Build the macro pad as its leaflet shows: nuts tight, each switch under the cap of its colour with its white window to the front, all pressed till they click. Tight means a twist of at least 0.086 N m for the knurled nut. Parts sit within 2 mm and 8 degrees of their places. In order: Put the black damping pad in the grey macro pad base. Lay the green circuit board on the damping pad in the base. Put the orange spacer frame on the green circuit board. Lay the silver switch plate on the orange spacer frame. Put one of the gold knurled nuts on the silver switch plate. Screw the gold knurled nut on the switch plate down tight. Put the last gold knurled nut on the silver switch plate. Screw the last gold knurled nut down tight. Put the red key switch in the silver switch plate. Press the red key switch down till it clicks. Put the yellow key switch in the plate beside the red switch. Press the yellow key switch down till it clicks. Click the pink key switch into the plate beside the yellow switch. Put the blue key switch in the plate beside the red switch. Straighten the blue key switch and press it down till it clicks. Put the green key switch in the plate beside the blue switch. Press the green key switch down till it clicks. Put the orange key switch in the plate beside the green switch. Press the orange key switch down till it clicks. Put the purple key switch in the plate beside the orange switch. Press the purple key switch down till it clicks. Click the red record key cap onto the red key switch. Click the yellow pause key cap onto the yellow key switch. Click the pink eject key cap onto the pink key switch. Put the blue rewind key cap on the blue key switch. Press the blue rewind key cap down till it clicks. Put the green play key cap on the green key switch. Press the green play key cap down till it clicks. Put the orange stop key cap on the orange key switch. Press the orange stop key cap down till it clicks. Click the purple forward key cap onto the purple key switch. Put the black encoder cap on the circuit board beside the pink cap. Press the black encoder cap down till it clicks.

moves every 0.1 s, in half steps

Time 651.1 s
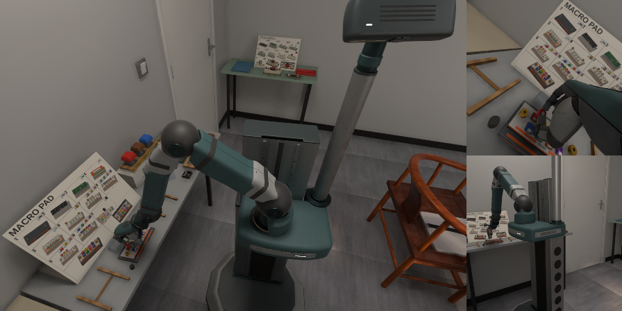C541 R396726377493599490402495521005t518532607i518560608m507544564e465597378

R498508496
hold
hold
hold
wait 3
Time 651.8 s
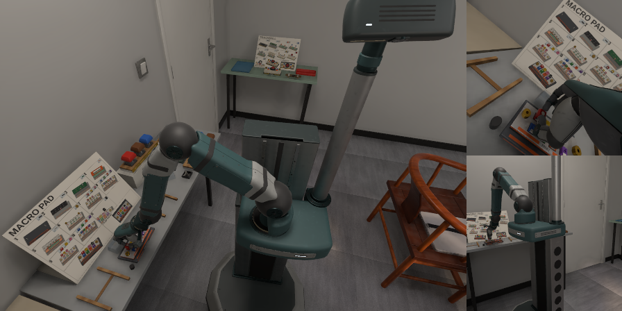C541 R395728377492599489402495521005t518532607i518560608m507544564e464598378

hold
R500504500500500500500
R499510502
hold
R500504500
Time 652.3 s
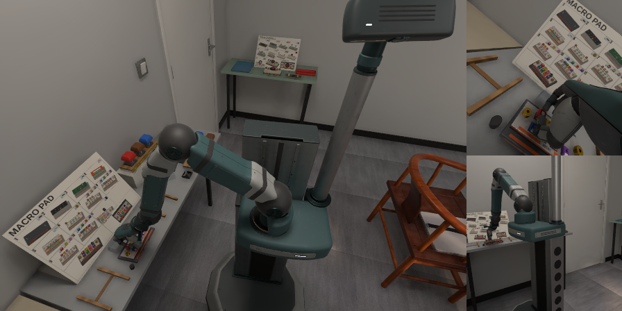C541 R395729377492599489402495521005t518532607i518560608m507544564e463599378

hold
hold
hold
hold
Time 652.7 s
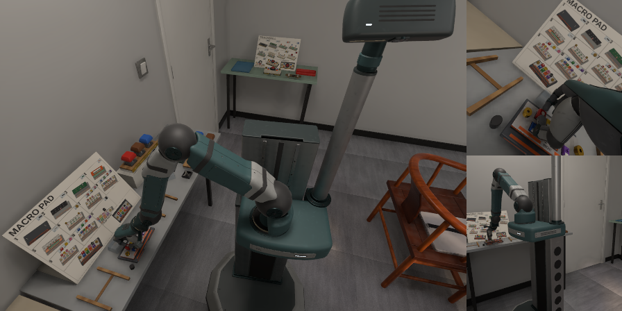C541 R395729377492599489402495521005t518532607i518560608m507544564e463599378

hold
R500504500
R500506500
hold
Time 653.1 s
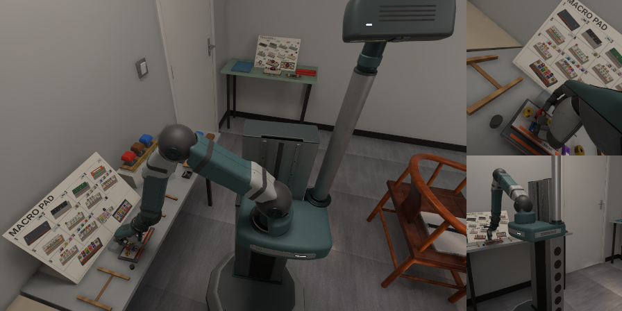C541 R395730377492599489402495521005t518532607i518560608m507544564e463599378

hold
hold
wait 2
R500500500
hold
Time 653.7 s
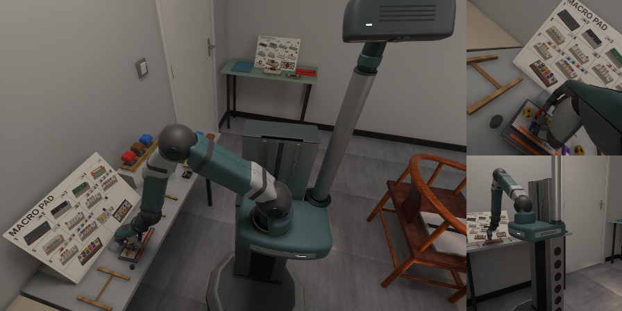C541 R395730377492599489402495521005t518532607i518560608m507544564e463599378

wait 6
Rt500505498i501494497m500501499
Rt500502499i500498499m500500499
Rt500499500i500501500m500499500
Rt500497500i500503500m500499501
hold
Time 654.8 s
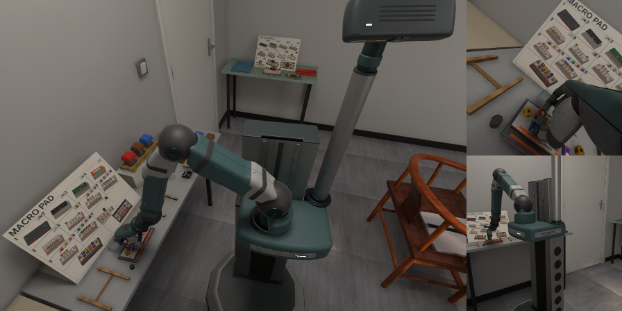C541 R395730377492599489402495521005t518532607i518560608m507544563e463599378

Rt500499500m500500503
R503496500t500501500m500500506
R511484499m500500506
R524476499m500500506
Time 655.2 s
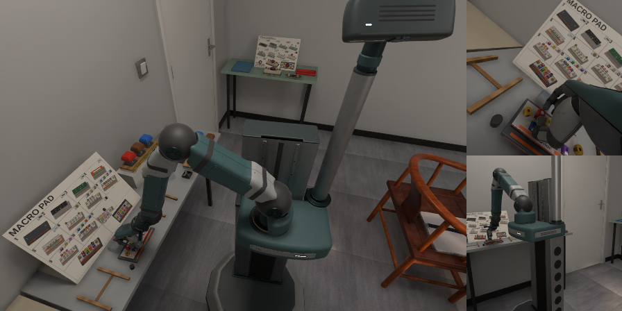C541 R395729377492599489402495521008t518530607i518563608m507544568e464598378

R535480498m500500505
R537488500
R524496499
Rm500500501
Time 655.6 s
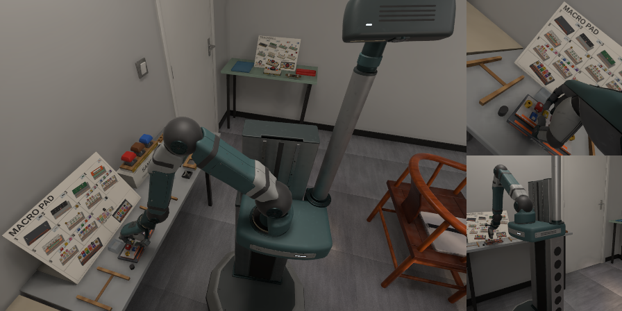C541 R402726377492599489402495521007t518531607i518563608m507544573e467594378

hold
hold
hold
hold
B495500500
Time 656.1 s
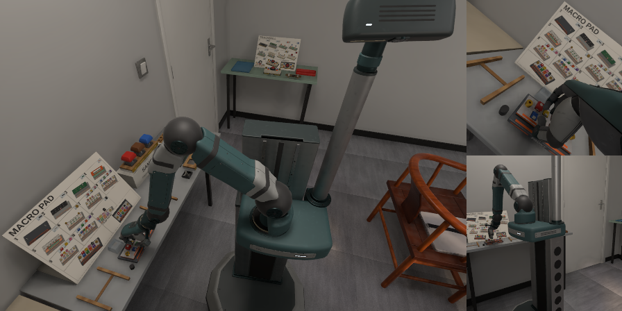C541 R402726376492599489402495521007t518531607i518563608m507543574e467594378

B488500500
B479500499
B471500499
B464500498
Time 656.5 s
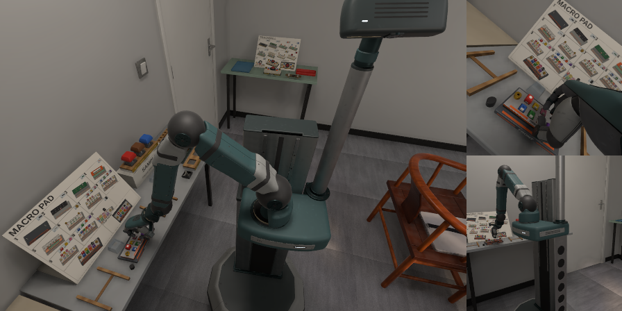C541 R404726386492599489402495521007t518531607i518563608m507543574e469594385

B457500498
B450500498
B443500498
B438500498
